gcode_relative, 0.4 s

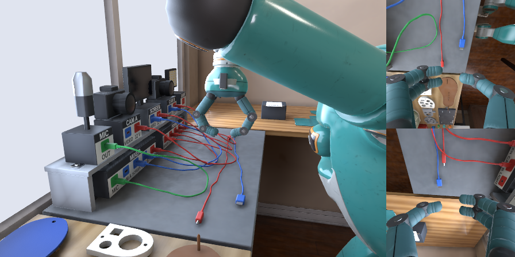R 460 -417 161, 2 -19 -98, 99 14 -1, 28, tips 0 -23 130, 12 22 130, -12 22 131. L 372 127 164, 0 18 -98, -100 0 0, 28, tips 0 23 130, 12 -21 130, -12 -22 131. Base. Camera 275 707 346, 27 -93 -27, -96 -27 -1

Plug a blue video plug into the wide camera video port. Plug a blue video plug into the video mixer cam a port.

T1 G91 G1 X0.0 Y0.0 Z0.0 A0.0 B0.0 C0.0 S28.8
T2 G91 G1 X0.0 Y0.0 Z0.0 A0.0 B0.0 C0.0 S27.9
M100 (base) -43.7 -25.5 0.1
